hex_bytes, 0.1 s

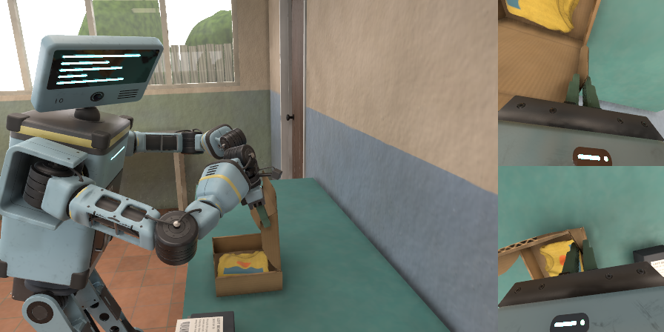R 35 460 1027, 34 94 1, 2 0 -100, 9. L 8 461 1289, 34 94 6, -17 0 98, 8. Base. Camera 693, -1 27 96, 100 3 0

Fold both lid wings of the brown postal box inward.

7FE7E98027C9802896EA78027ED8017CC7FF76AEB6800800800
